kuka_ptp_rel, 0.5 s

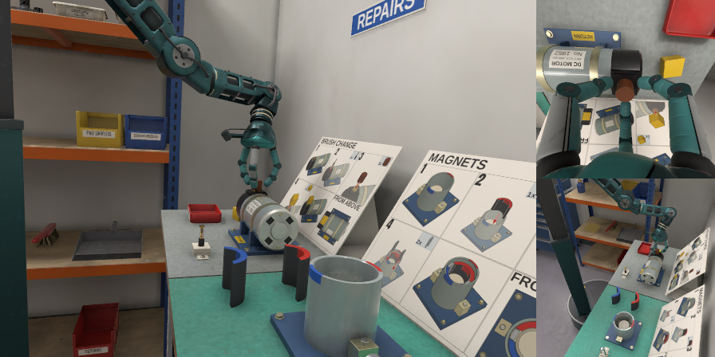R joints 30 38 45 -31 -109 -52, 443 -267 140, 0 0 -100, 94 33 0, 42, tips 0 -30 152, 25 14 152, -26 15 152. Torso joints 830. Base. Camera -402 -761 296, 87 47 -15, 49 -87 7

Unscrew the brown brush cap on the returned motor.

PTP_REL {A1 7.35, A2 11.59, A3 -24.00, A4 33.26, A5 0.90, A6 54.59}
GRIP(42.9)
